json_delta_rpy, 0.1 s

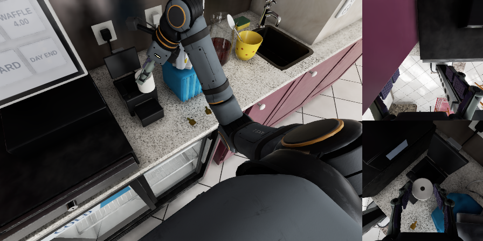R 555 -191 176, 40 36 -84, 69 -72 2, 54. L 407 335 260, 1 1 -100, -1 -100 -1, 106. Camera 131 -39 565, 45 -31 -83, -56 -83 1

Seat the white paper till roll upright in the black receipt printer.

{"right": {"position": {"x": 12.2, "y": 5.2, "z": 0.0}, "rotation": {"roll": 0.3, "pitch": -0.1, "yaw": -1.4}, "grip": 0.42}, "left": {"position": {"x": 0.1, "y": 0.4, "z": -0.1}}}
